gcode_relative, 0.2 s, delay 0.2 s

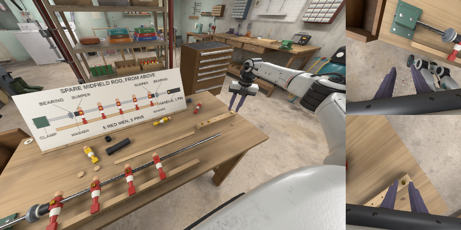R 490 -605 905, 0 0 -100, -71 -71 0, 30. L 239 418 965, -12 -5 -99, 47 -88 -1, 42. Base. Head -25 42. Camera 146 -35 1349, 67 -31 -67, -42 -91 0

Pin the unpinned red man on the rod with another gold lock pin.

T1 G91 G1 X0.1 Y0.0 Z-6.5
